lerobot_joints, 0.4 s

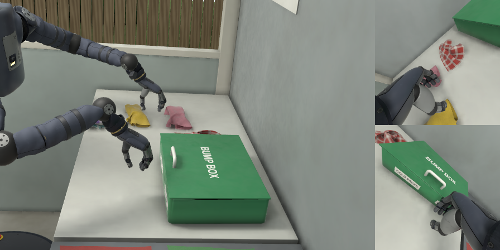R joints 37 43 -42 104 36 -71 33, 573 -219 118, 0 0 -100, 99 17 0, 21, tips 15 29 124, 21 65 125, 4 65 125, -13 65 122, -27 67 109. L joints 45 57 -55 98 41 -60 46, 586 328 102, -1 0 -100, -100 -8 1, 52, tips 15 -14 124, 21 -80 125, 4 -80 125, -13 -80 121, -27 -83 110. Torso joints 748. Base. Camera 684 -1540 832, 3 92 -39, 100 0 8
{"right_j1.pos": 37.0, "right_j2.pos": 42.9, "right_j3.pos": -42.4, "right_j4.pos": 104.0, "right_j5.pos": 36.3, "right_j6.pos": -71.0, "right_j7.pos": 32.7, "right_grip.pos": 22, "right_thumb_x.pos": 15.2, "right_thumb_y.pos": 28.9, "right_thumb_z.pos": 124.2, "right_index_x.pos": 20.8, "right_index_y.pos": 64.5, "right_index_z.pos": 125.2, "right_middle_x.pos": 4.1, "right_middle_y.pos": 64.8, "right_middle_z.pos": 125.3, "right_ring_x.pos": -12.8, "right_ring_y.pos": 65.5, "right_ring_z.pos": 121.6, "right_little_x.pos": -27.2, "right_little_y.pos": 66.9, "right_little_z.pos": 108.8, "left_j1.pos": 44.6, "left_j2.pos": 56.9, "left_j3.pos": -55.3, "left_j4.pos": 97.6, "left_j5.pos": 41.3, "left_j6.pos": -60.2, "left_j7.pos": 45.7, "left_grip.pos": 54, "left_thumb_x.pos": 14.9, "left_thumb_y.pos": -13.6, "left_thumb_z.pos": 124.2, "left_index_x.pos": 21.0, "left_index_y.pos": -80.3, "left_index_z.pos": 125.5, "left_middle_x.pos": 3.9, "left_middle_y.pos": -80.4, "left_middle_z.pos": 125.2, "left_ring_x.pos": -12.9, "left_ring_y.pos": -80.5, "left_ring_z.pos": 121.5, "left_little_x.pos": -27.1, "left_little_y.pos": -83.3, "left_little_z.pos": 109.5, "t1.pos": 747.7, "forward.pos": 0.0, "left.pos": 0.0, "turn_left.pos": 0.0}

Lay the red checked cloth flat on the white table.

{"right_j1.pos": 37.0, "right_j2.pos": 42.9, "right_j3.pos": -42.4, "right_j4.pos": 104.0, "right_j5.pos": 36.3, "right_j6.pos": -70.9, "right_j7.pos": 32.7, "right_grip.pos": 21, "right_thumb_x.pos": 15.2, "right_thumb_y.pos": 29.0, "right_thumb_z.pos": 124.2, "right_index_x.pos": 20.9, "right_index_y.pos": 64.3, "right_index_z.pos": 125.0, "right_middle_x.pos": 4.1, "right_middle_y.pos": 64.8, "right_middle_z.pos": 125.3, "right_ring_x.pos": -12.9, "right_ring_y.pos": 65.8, "right_ring_z.pos": 121.5, "right_little_x.pos": -27.2, "right_little_y.pos": 67.0, "right_little_z.pos": 108.7, "left_j1.pos": 51.0, "left_j2.pos": 44.9, "left_j3.pos": -56.6, "left_j4.pos": 80.2, "left_j5.pos": 41.2, "left_j6.pos": -58.4, "left_j7.pos": 38.7, "left_grip.pos": 54, "left_thumb_x.pos": 14.9, "left_thumb_y.pos": -13.6, "left_thumb_z.pos": 124.2, "left_index_x.pos": 20.9, "left_index_y.pos": -79.9, "left_index_z.pos": 125.5, "left_middle_x.pos": 4.0, "left_middle_y.pos": -80.0, "left_middle_z.pos": 125.1, "left_ring_x.pos": -12.9, "left_ring_y.pos": -80.7, "left_ring_z.pos": 121.5, "left_little_x.pos": -27.1, "left_little_y.pos": -83.3, "left_little_z.pos": 109.6, "t1.pos": 748.2, "forward.pos": 0.0, "left.pos": 0.0, "turn_left.pos": 0.0}
